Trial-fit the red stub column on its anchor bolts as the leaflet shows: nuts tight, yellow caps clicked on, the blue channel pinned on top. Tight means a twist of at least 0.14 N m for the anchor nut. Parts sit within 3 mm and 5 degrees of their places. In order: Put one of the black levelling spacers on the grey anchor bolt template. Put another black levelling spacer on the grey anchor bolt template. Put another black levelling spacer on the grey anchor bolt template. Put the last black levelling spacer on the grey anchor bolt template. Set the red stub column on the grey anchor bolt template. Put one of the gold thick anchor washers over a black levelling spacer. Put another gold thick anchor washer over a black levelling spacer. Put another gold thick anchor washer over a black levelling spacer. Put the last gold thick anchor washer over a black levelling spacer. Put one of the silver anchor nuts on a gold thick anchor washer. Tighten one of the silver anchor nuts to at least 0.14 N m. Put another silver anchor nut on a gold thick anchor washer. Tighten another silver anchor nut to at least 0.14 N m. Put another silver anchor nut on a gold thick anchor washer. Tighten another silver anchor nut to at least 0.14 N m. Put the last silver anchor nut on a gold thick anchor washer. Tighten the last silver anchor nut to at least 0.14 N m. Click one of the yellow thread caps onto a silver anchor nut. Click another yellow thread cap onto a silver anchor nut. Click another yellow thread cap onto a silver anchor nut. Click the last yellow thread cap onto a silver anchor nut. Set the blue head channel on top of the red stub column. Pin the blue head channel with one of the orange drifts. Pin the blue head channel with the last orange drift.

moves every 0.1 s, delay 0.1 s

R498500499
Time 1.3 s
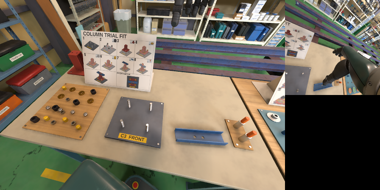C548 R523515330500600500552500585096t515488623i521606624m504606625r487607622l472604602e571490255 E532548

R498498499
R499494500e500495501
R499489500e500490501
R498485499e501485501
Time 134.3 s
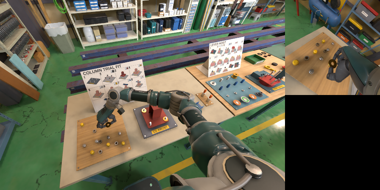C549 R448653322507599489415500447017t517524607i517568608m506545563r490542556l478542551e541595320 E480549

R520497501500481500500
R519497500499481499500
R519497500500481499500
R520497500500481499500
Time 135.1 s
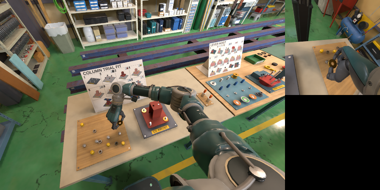C549 R466651324512599494457500410017t517524607i517568608m506545563r490542556l478542551e543591322 E480549

R520498500500481499500e500492504
R521498500500481499500
R521497500500481500500
R522498500500481500500
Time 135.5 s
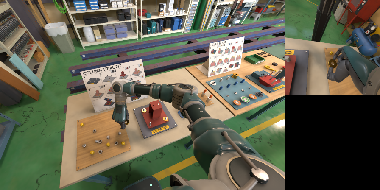C549 R476650325513599498485500401017t517524607i517568608m506545563r490542556l478542551e544588323 E480549

R522498501500481499500
R523498501500481499500
R524498500500481499500
R525499500500481500500e510488503
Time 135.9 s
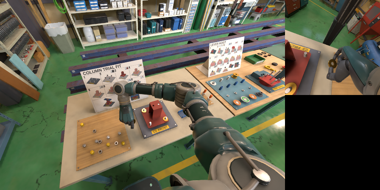C549 R486649326513599502514500401017t517524607i517568608m506545563r490542556l478542551e547586324 E480549

R526499500500481500500e511482505
R528499501500482499500e512483504
R530501501500482499500e513484503
R531504501500482500500e516485501
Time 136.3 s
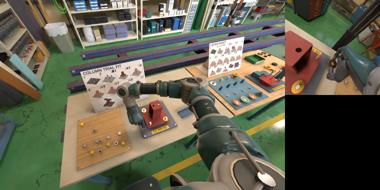C549 R497649326512599506541500409017t517524607i517568608m506545563r490542556l478542551e552580325 E480549

R530512501500483500500
R525518501500486499500
R514513500500492499500
hold
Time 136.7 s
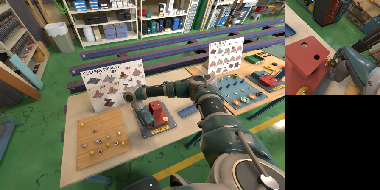C549 R510654328511599508563500422017t517524607i517568608m506545563r490542556l478542551e558577325 E480549

hold
R499499498
R500500498
R500501498
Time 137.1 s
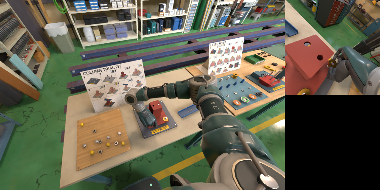C549 R511655328511599509564500424017t517524607i517568608m506545563r490542556l478542551e559577325 E480549

R499503499501500499500t499504498i501495499r500501499
R499504499
R499505498
R500505498
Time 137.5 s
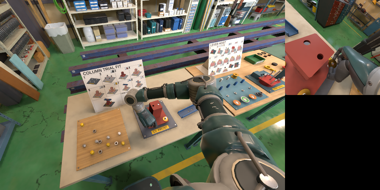C549 R511656328511599509565500424017t517525607i518568608m506545563r490543556l478542551e558578325 E480549

R500506499
R500510499
R500515499
R499513498t499502498
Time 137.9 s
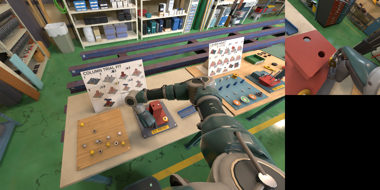C549 R511660328512599509564500423016t517525606i518567608m506545563r490543556l478542551e558579324 E480549

R499509498i500495498
R500505498r500500501
Rt500503498
hold
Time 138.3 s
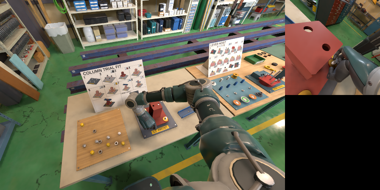C549 R511664328512599509564500424017t517524606i517567608m506545563r490543556l478542551e556582324 E480549

Rr500501499
Rt499502499i500496500
Rt499501500i500499500r500500499
Rt500499500i500501500r500499501
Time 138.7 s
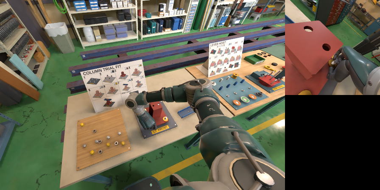C549 R511664328512599509565499424016t517525606i517567608m506545563r490543556l478542551e556582324 E480549

Rt500498500
Rt500497500i500502500
Rt500497500i500503500
Rt499495500i499507500m500500502r500500501l500499501
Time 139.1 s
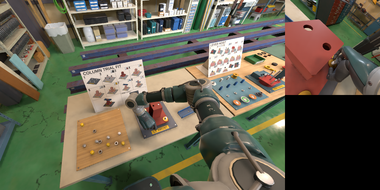C549 R511664328512599509564499424019t517522607i517569607m506545563r490542557l478542551e556582324 E480549

R499499499t499495500i499507500m500499506r500498503l500500503
Rt499497500m500498507r500498506l501498505
Rm500499507l500499503
Rm500500505r500500504l501498504
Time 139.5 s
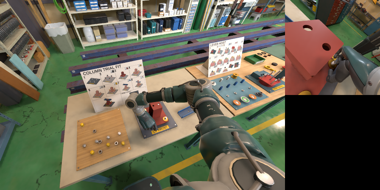C549 R511664328512599509564500424028t516517607i516576608m506543569r490540560l478541554e556582324 E480549

Rr500501503
Rm500501502r500500502l501499503
Rr500500502l500500502
hold
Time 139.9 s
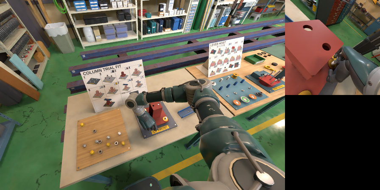C549 R511664328511599509564500424028t516517607i516577607m506544574r490540565l479539559e556582324 E480549

R499497499
R499482498500501500500
R497468497500502500500
R489471493501507499500e498487505
